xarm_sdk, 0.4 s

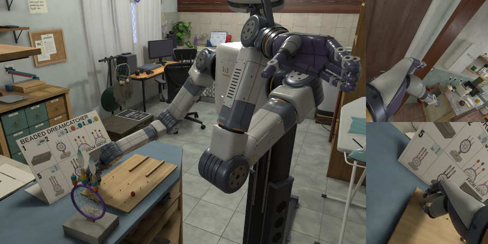R 573 -377 875, 3 -4 -100, 50 -86 5, 17, tips 15 33 123, 23 66 125, 6 64 125, -10 40 65, -21 39 59. L 383 452 1522, 77 56 -30, 55 -83 -13, 96, tips 15 12 123, 21 -106 124, 4 -106 125, -13 -107 122, -28 -104 102. Base. Camera 764 723 1620, -47 -79 -39, -86 51 -1
right.set_servo_cartesian([573.3, -377.3, 875.4, 177.1, -0.1, 30.1])
right.set_gripper_position(151)
right.move_thumb(15.4, 32.8, 123.4)
right.move_index(23.1, 65.9, 124.9)
right.move_middle(6.3, 64.0, 124.6)
right.move_ring(-9.8, 40.2, 65.4)
right.move_little(-21.5, 39.2, 59.1)
left.set_servo_cartesian([382.8, 451.7, 1521.8, -156.9, -71.3, 11.8])
left.set_gripper_position(850)
left.move_thumb(15.0, 12.0, 123.1)
left.move_index(21.1, -105.6, 124.2)
left.move_middle(4.0, -106.2, 125.3)
left.move_ring(-12.6, -106.9, 121.5)
left.move_little(-28.2, -104.4, 102.2)
base.move(0.0, 0.0, 0.0)

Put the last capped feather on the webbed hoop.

right.set_servo_cartesian([573.4, -377.0, 870.3, 177.0, -0.2, 30.1])
right.set_gripper_position(196)
right.move_thumb(14.8, 28.0, 124.0)
right.move_index(24.2, 65.3, 125.9)
right.move_middle(6.3, 65.0, 125.2)
right.move_ring(-9.8, 40.3, 65.9)
right.move_little(-21.3, 39.3, 59.6)
left.set_servo_cartesian([382.5, 451.8, 1521.7, -156.9, -71.3, 11.7])
base.move(-0.1, 0.0, 0.0)
